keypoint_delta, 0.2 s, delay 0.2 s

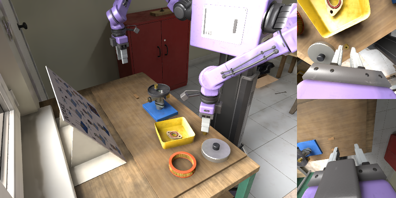R -157 413 1007, 0 100 0, -48 0 88, 50. L 190 550 626, 0 100 0, 36 0 93, 26. Base. Camera 606, -3 55 83, 100 6 0

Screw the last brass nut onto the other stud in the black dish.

R500500500 L501504501499500499499499499 B500500500
